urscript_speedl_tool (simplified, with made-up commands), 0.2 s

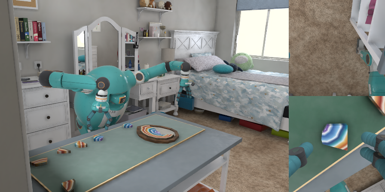R -233 488 1223, -11 99 -2, -97 -11 -21, 65, tips 0 -42 146, 12 40 147, -12 40 147. L 307 465 1785, 0 100 0, -70 0 -72, 126, tips 0 75 145, 12 -74 147, -12 -74 147. Base. Camera 575, 1 25 97, 100 -2 0

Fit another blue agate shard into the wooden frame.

right: speedl(in_tool([-0.038, 0.021, -0.003, 0.37, 0.02, -0.10]), a=5)
right: rq_move(121)
right: set_thumb([0.000, 0.000, 0.000])
right: set_index([0.000, 0.000, 0.000])
right: set_middle([0.000, 0.000, 0.000])
left: speedl(in_tool([0.000, 0.000, 0.000, 0.00, 0.00, 0.00]), a=5)
left: rq_move(0)
left: set_thumb([0.000, 0.000, 0.000])
left: set_index([0.000, 0.000, 0.000])
left: set_middle([0.000, 0.000, 0.000])
set_base([0.000, 0.000, 0.00])
